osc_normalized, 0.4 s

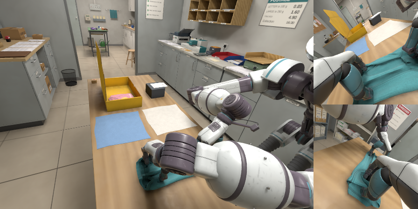R 730 -28 23, 8 1 -100, 100 5 8, 33, tips 22 32 153, 30 86 155, 6 86 154. L 947 -41 25, 1 -2 -100, -11 99 -2, 65, tips 22 -15 153, 29 -101 155, 6 -101 154. Base. Camera 1118 276 525, -37 -77 -52, -92 39 7

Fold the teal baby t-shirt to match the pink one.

[-0.078, -0.005, 0.000, 0.000, 0.000, 0.000, 0.47, 0.000, 0.000, 0.000, 0.000, 0.000, 0.000, 0.000, 0.000, 0.000, 0.006, 0.003, -0.005, 0.000, 0.000, 0.000, -0.06, -0.004, -0.007, 0.000, 0.000, 0.006, 0.000, 0.000, 0.000, 0.000, 0.000, 0.000, 0.000]
